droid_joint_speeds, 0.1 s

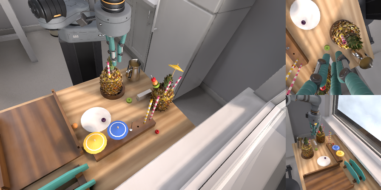R joints 40 -71 18 93 -18 86 -119, 449 99 274, -11 7 -99, -84 -54 5, 16. Torso joints 776. Base. Camera 899 -20 638, -55 34 -77, 36 92 15

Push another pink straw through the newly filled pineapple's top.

[-0.53, 0.47, 0.49, -0.75, -0.23, 0.25, -0.21, 0.80, 0.000, 0.000, 0.000, 0.00]
